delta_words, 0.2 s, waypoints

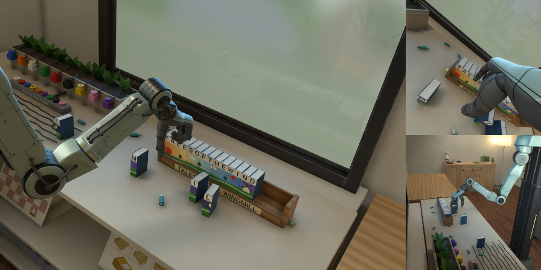R -15 692 1058, 0 100 0, 55 0 83, 52, tips 19 7 149, 19 105 150, 8 52 89, -13 48 80. Base. Camera 1591, 6 52 85, 99 -12 0

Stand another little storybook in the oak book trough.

R left 48 down 11 away 13 tipaway 0 close 1t500500500i500500500m500500500r500500500 B500500500
